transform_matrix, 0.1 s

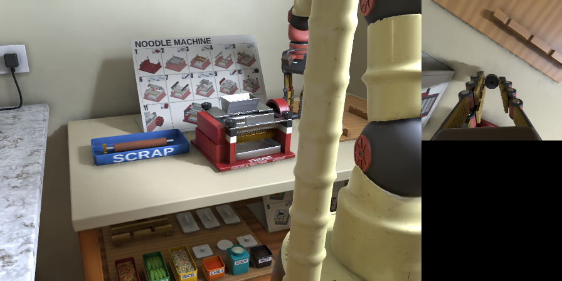R 639 -187 63, -1 1 -100, -81 -59 0, 26. Camera -359 430 432, 87 -30 -38, -32 -95 0
matrix: 0.589 -0.808 -0.008 0.639 -0.808 -0.589 0.006 -0.187 -0.009 0.003 -1.000 0.063; gripper: 0.026

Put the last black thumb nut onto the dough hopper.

matrix: 0.756 -0.655 -0.010 0.634 -0.655 -0.756 0.004 -0.159 -0.010 0.003 -1.000 0.112; gripper: 0.021
